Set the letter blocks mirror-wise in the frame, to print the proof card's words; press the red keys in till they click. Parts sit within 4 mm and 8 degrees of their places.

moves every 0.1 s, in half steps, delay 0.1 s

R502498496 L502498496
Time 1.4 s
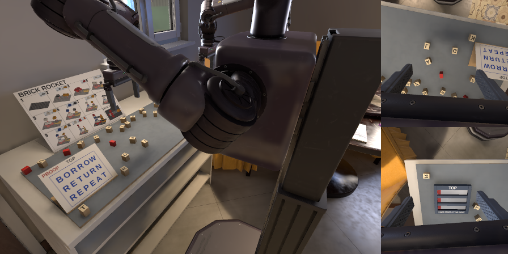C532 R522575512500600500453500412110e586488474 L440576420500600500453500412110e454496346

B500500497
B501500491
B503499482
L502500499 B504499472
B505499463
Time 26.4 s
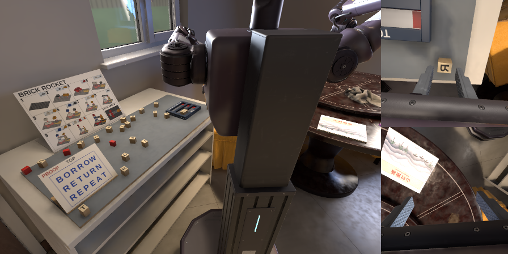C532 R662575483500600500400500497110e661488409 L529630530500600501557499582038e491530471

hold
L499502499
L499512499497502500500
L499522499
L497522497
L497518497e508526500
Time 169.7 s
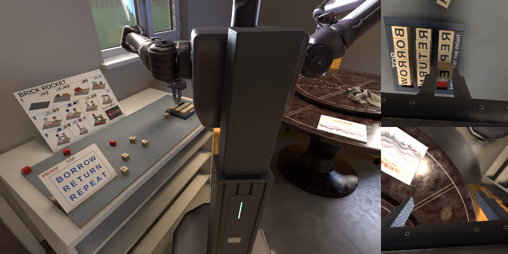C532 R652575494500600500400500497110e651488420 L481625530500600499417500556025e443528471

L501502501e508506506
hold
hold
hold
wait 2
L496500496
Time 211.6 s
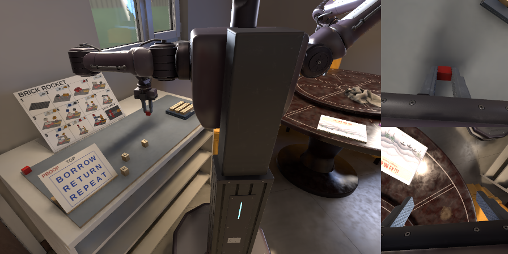C532 R651575494500600500400500497110e651488420 L446623494500600500598500478024e412539435

Re500502506 L581498566501524499500e550470598
L581498566501524499500e558464592
L581498566501522499500e572460592
L581498566503518500500e581462586
L581496566501516501500e584478578
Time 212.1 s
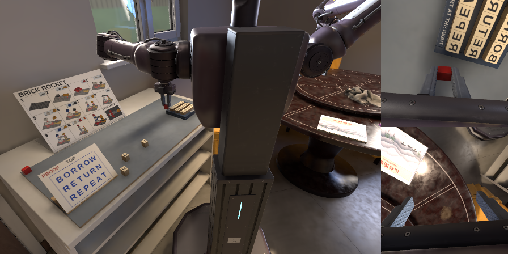C532 R651575494500600500400500497110e651488420 L467623511500600499591500459024e424531456

L581496566500516500500e589492572
L579500565501514499500
L578500564501510499500
L572502558501508499500
L552508541
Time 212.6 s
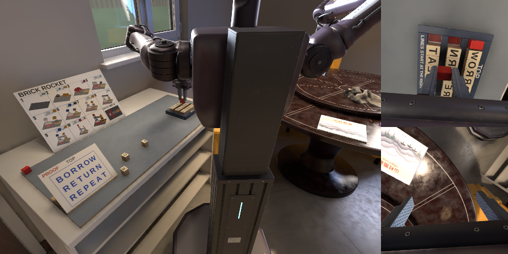C532 R652575494500600500400500497110e651488420 L489623530500600500585500447024e448528474

L530512524503504500500
L513508510
L500502500500500500500
hold
L497498497
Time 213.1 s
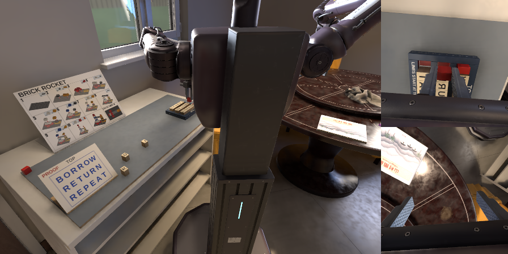C532 R651575494500600500400500497110e651488420 L498625537500600500583500445024e459530478

hold
hold
L496498499
L494498497
hold
hold
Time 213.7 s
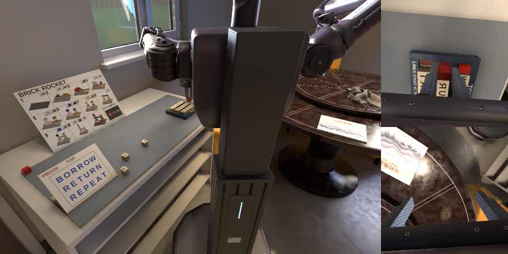C532 R652575494500600500400500497110e651488420 L497625537500600500583500445024e458530478

hold
L499508496
L499516496
L499520496
L499518499
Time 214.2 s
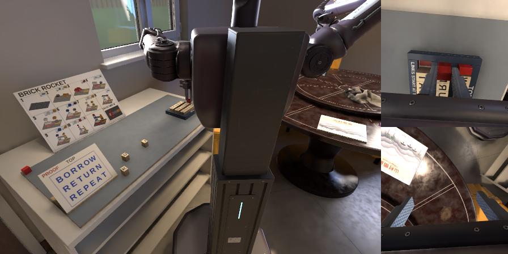C532 R652575494500600500400500497110e651488420 L497627537500600500583500445024e459531478

L499516499
L500512497
L500510497
L499508499
L499508499
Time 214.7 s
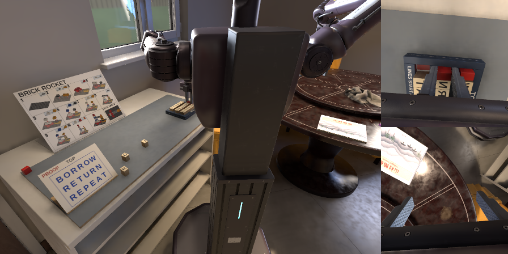C532 R652575494500600500400500497110e651488420 L497632537500600500583500445024e460534479

L499506499
L499504499
hold
hold
L500500497501500499510
L500500497500500497507
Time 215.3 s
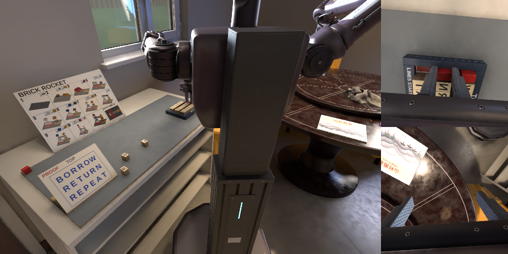C532 R652575494500600500400500497110e651488420 L497633537500600500583500445024e460535479

hold
L499500499500500500500
hold
L497498497
L497494497
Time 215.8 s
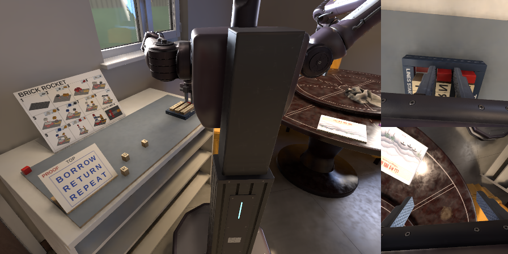C532 R652575494500600500400500497110e651488420 L498633537500600500583500445031e460535479

L497482497
L499470496
L494472492
L484480484500498500507
L465490468500494500500
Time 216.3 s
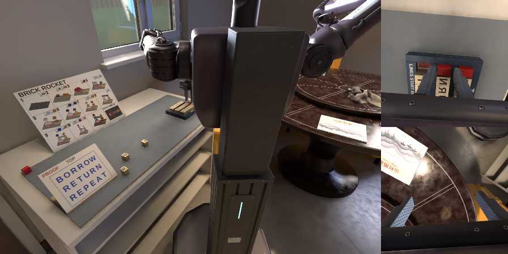C532 R652575494500600500400500497110e651488420 L497628536500600500583500445031e457532478

L445496451500492500500
L428500436500488500500
L421500429500484500500
L418498427500480500500
L419498428500476500500
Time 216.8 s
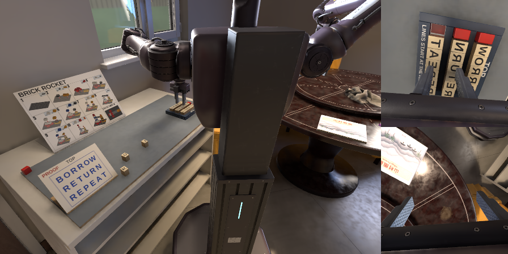C532 R651575494500600500400500497110e651488420 L479627521500600500589500455038e434531465

L419500428499474499500e429498432
L421500427499472499500
L421500427499470501500
L421500427499470501500
L419498428500472500500
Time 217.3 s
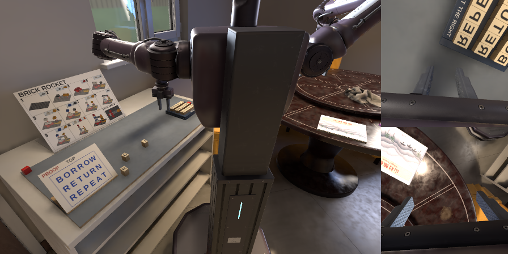C532 R651575494500600500400500497110e651488420 L460627503500600500597500477038e418531448

L419500428500472500500
L421500427500472500500
L419498428500472500500
L419498428500472500500
L422500428499472501500
